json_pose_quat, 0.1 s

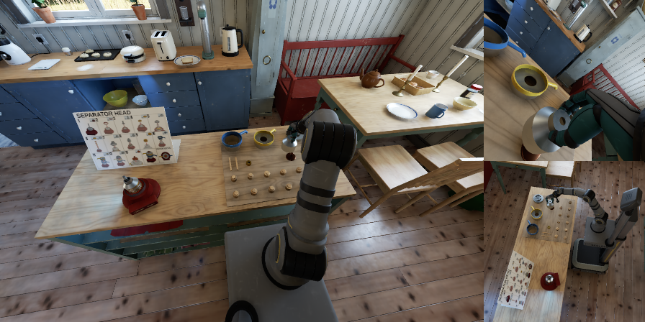R 564 -186 155, 0 0 -100, 99 -11 0, 32, tips 12 17 104, 20 61 106, 5 62 105. Base. Head -8 52. Camera 14 147 725, 61 -9 -79, -15 -99 0
{"arm": {"position": [0.564, -0.186, 0.155], "rotation": [0.002, 0.744, 0.668, 0.000], "gripper": 0.032, "thumb": [0.012, 0.017, 0.104], "index": [0.020, 0.061, 0.106], "middle": [0.005, 0.062, 0.105]}, "base": [0.000, 0.000, 0.000], "head": [-0.148, 0.908]}

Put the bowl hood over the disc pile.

{"arm": {"position": [0.544, -0.121, 0.175], "rotation": [-0.001, 0.744, 0.669, 0.000], "gripper": 0.017, "thumb": [0.014, 0.032, 0.100], "index": [0.019, 0.053, 0.104], "middle": [0.005, 0.054, 0.103]}}
